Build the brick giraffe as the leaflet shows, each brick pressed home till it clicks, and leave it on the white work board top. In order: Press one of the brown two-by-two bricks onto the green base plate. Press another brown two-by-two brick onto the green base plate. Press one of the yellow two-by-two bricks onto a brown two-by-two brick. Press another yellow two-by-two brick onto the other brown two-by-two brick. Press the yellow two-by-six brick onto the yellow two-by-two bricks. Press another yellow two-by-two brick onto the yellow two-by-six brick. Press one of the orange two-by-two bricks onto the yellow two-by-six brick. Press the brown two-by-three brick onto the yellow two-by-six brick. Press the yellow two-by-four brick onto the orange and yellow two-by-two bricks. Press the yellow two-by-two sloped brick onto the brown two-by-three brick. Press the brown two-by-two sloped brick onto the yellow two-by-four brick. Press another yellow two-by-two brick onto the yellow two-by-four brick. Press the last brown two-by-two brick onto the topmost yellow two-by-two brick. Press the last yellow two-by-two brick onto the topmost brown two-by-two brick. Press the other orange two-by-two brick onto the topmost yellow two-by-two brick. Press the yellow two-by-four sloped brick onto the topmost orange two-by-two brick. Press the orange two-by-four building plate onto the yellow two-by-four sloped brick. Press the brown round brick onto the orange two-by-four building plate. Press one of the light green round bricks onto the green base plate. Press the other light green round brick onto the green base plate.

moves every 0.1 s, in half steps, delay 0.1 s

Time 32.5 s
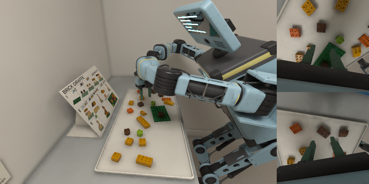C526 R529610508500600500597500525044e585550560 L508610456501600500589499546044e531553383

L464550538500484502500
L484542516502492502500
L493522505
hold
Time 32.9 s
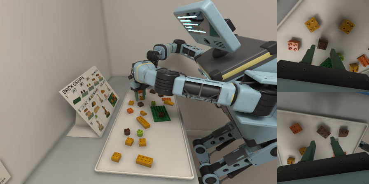C526 R529610508500600500597500525044e585550560 L503618461500600500585500553044e532559390

hold
hold
hold
L500524500
L500544500e498520504
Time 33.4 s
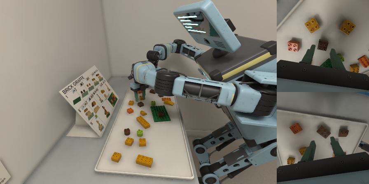C526 R529610508500600500597500525044e585550560 L503618462500600500585500553044e532559390

L500546500e500516502
L500534500
L500518500
L500508500
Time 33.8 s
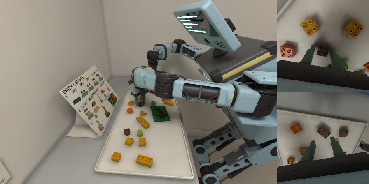C526 R529610508500600500597500525044e585550560 L503627462500600500585500553044e532563391

hold
L500500500500500500476
hold
hold
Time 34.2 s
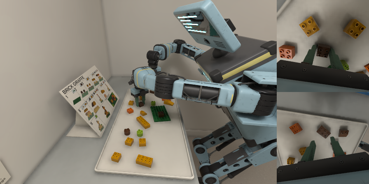C526 R529610508500600500597500525044e585550560 L503627462500600500585500553031e532563391

hold
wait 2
L500478500
L506456497500504500500
L530448481500516500500
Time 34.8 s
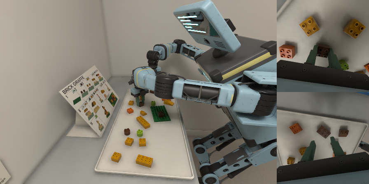C526 R529610508500600500597500525044e585550560 L503626462500600500585500553031e532563391

L560456462500528500500
L584472447500540500500e486464426
L597490440500546498500e488476424
L595502442498546498500e493490431
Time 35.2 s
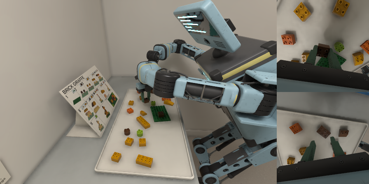C526 R529610508500600500597500525044e585550560 L514617454499600500593501536031e530555379

L582510448498540498500e495498449
L552524467498526498500e497506474
L521534488
L506526499
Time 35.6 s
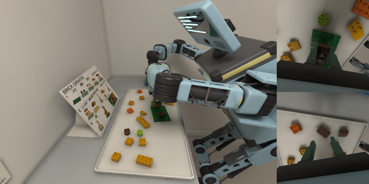C526 R529610508500600500597500525044e585550560 L531620444500600500600500508030e529555368

L502510500
hold
hold
L500506498
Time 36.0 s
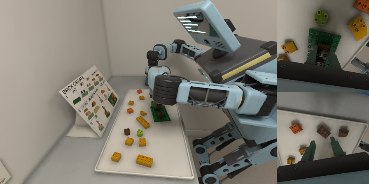C526 R529610508500600500597500525044e585550560 L532622444500600500600500508030e529556368

L498512498502502500500
L498510500
L500508500500500500500
L500508500
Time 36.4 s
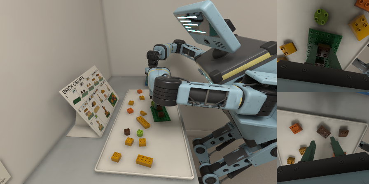C526 R529610508500600500597500525044e585550560 L531624444500600500600500507030e528557367

L500510500
L500516500
L500526500
L500528500
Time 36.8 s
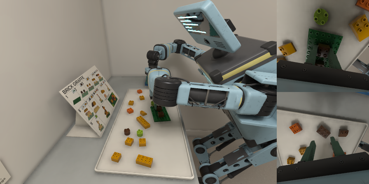C526 R529610508500600500597500525044e585550560 L531625444500600501600500507030e528558368

R498502502
hold
hold
L500514500
L500502500
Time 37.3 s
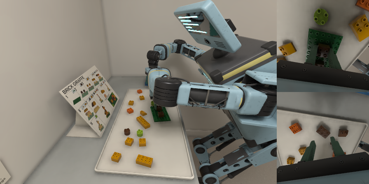C526 R529610508500600500597500525044e585550560 L531625444500600500600500507030e528558368

L500498502
L500496502
L500502502
L500508500
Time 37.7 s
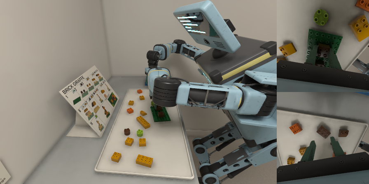C526 R529610508500600500597500525044e585550560 L531625444500600500600500507030e528558368

L500518500
L500524500e500506504
L500522500
hold
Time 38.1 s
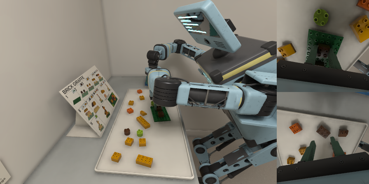C526 R529610508500600500597500525044e585550560 L531626444500600500600500507031e528558368

hold
L500510500
L500502500500500500511
L500500500
hold
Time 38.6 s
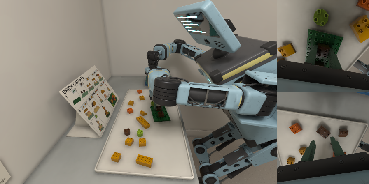C526 R529610508500600500597500525044e585550560 L531626444499600500600501507039e528558368

hold
R498500498 L500496498
R484504484 L500472500
R467506466 L495446493500502500500
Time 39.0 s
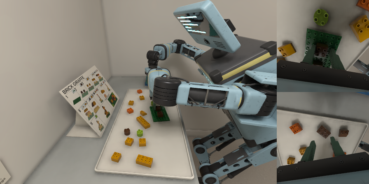C526 R528610508500600500597500525044e585550560 L531625444500600500600500507042e528558368

R444510444 L476440465500508500500
R428514426 L455448431500514500503e506472426
R420516417 L438470403500516498500e508488404
R426518424 L428490386500516500500e513502395
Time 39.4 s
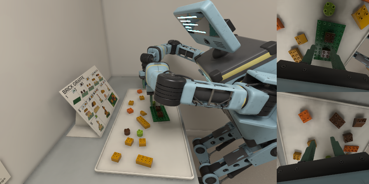C526 R513613492500600500597500525044e567549545 L523613431500600500600500498045e530552354

R449528450 L424500381500516500500e519508395
R478536478 L426500383500516500500
R492526495 L426500383500516500500
L426502381500516502500
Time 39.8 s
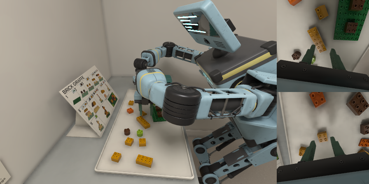C526 R506618485500600500597500525044e561551538 L509612408500600501599500488045e533554337

L424502381498516502500e529508437
L424502381498516502500e528502447
L424500383500518502500e525506454
L424500383500518500500e518510468
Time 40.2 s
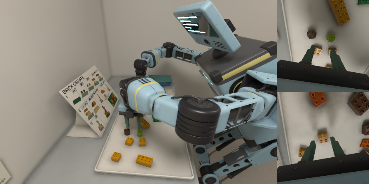C526 R506619485500600500597500525044e560552538 L492613382500600500597500476045e539556323

L426502383498516500500e513510477
L431504390498514502500e509510487
L452520424500510502500e503510494
L476534461500506502500e498518498
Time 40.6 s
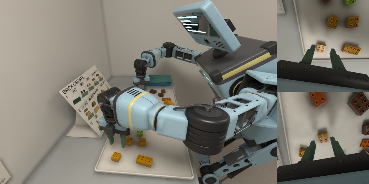C526 R506619485500600500597500525044e560552538 L477613358500600501594500465045e543558317

L491528489e498514500
hold
hold
hold
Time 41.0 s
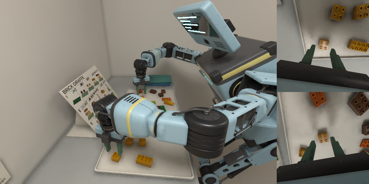C526 R506619485500600500597500525044e560552538 L476618355500600500593500463045e543561317

hold
hold
R500522500 L500500500
R502544498
R502546498e496512498
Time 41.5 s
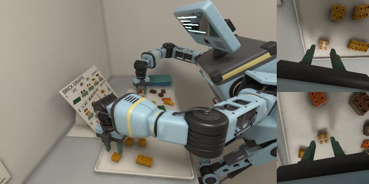C526 R506623485500600500597500525044e560555538 L476618355500600500593500463045e543561317

R500532500e496508498
R500516500
hold
hold
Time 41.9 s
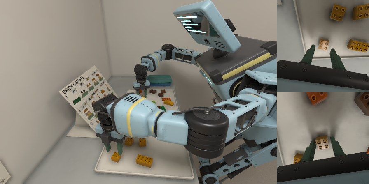C526 R506628485500600500597500525044e559556538 L475618355500600500593500463045e543561317

R500500500500500500476
hold
hold
hold
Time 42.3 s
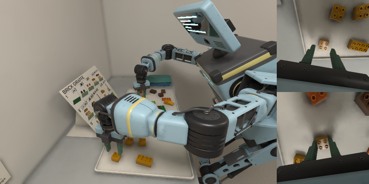C526 R506628485500600500597500525031e559556538 L475618355500600500593500463045e543561317

hold
hold
R500478500
R503454494
R520444468500504500500
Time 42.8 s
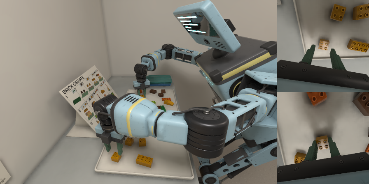C526 R506625485500600500597500525031e559555538 L475618355500600500593500463045e543561317

R539450436500508500500
R554464413500512500500e487470470
R563480402500512498500e480470458
R565486396498512500500e477472449
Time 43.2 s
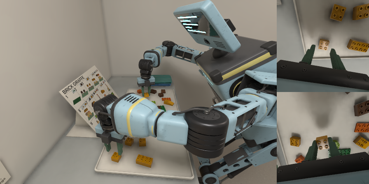C526 R516616471500600500598500519031e558549534 L475618355500600500593500463045e543561317

R563488396498512500500
R561492402498512500500
R556500413498512498500
R536518446
